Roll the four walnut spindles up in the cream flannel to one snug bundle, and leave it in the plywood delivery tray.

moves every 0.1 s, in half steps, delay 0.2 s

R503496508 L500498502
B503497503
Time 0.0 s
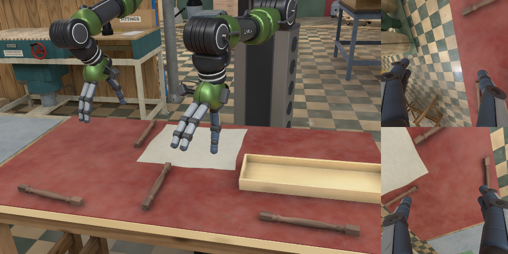C525 R435596486500600500443500418126t500425646i512574647m488574647e464509543 L503595420473588461550548572126t500575645i512426647m488426647e559535501

B509490510
L500498502 B518481521
R497500506 B527472530
B535465538
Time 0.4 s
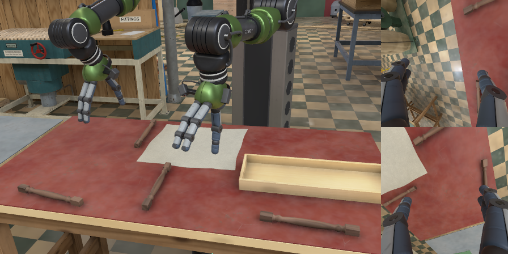C525 R435595483500600500445500417126t500425646i512574647m488574647e462508541 L504595419473588460549548573126t500575645i512426647m488426647e557535500

B540460543
B543457547
B543456548
B542458546
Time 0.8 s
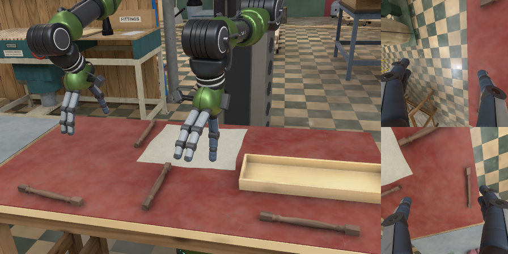C525 R426596464500600500455500411126t500425646i512574647m488574647e449507526 L503595408479588457540548578126t500575645i512426647m488426647e548534496

B538462542
B533467537
B526473529
B517482520
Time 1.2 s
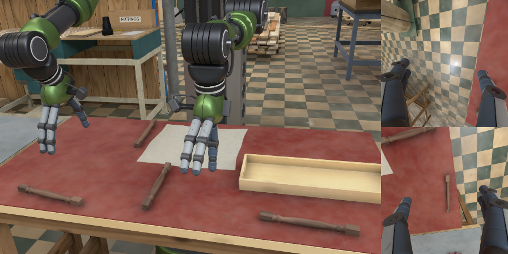C525 R421596442500600501468501405126t500425646i512574647m488574647e435508506 L505595397485588455529548583126t500575645i512426647m488426647e538535491

B508491510
L507496507
hold
hold
